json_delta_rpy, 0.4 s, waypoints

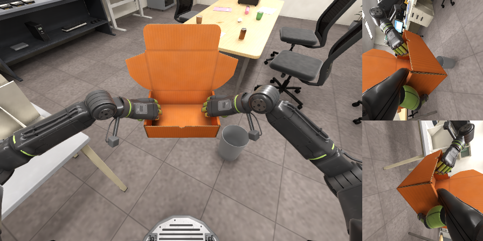R 515 -131 904, 56 -2 -83, 2 100 -1, 3, tips 15 41 123, 19 59 124, 3 60 123, -13 61 121, -29 61 110. L 500 121 904, 56 5 -82, -8 100 1, 3, tips 15 -37 123, 21 -55 125, 4 -56 124, -12 -58 121, -27 -63 109. Base. Head 0 50. Camera 99 0 1363, 64 0 -77, 0 -100 0

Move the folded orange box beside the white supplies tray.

{"right": {"position": {"x": 0.1, "y": 0.1, "z": 0.5}, "rotation": {"roll": 0.6, "pitch": -0.1, "yaw": 0.2}, "grip": 0.00, "thumb": {"thumb_x": 5.5, "thumb_y": 35.4, "thumb_z": -20.6}, "index": {"index_x": 2.0, "index_y": -12.8, "index_z": -4.8}, "middle": {"middle_x": 0.5, "middle_y": -6.0, "middle_z": -2.8}, "ring": {"ring_x": 0.2, "ring_y": -3.7, "ring_z": -1.1}, "little": {"little_x": 1.1, "little_y": 0.1, "little_z": -0.1}}, "left": {"position": {"x": 0.5, "y": 0.5, "z": -0.7}, "rotation": {"roll": 0.1, "pitch": 0.2, "yaw": 0.1}, "grip": 0.00, "thumb": {"thumb_x": 3.6, "thumb_y": -34.1, "thumb_z": -18.1}, "index": {"index_x": -1.4, "index_y": 22.8, "index_z": -12.0}, "middle": {"middle_x": 0.4, "middle_y": 8.4, "middle_z": -4.0}, "ring": {"ring_x": 0.3, "ring_y": 2.9, "ring_z": -1.0}, "little": {"little_x": -0.1, "little_y": 0.1, "little_z": 0.0}}, "base": {"forward": 112.5, "left": -15.2, "turn_left": 1.5}, "head": {"pan": 0.1, "tilt": 0.0}}
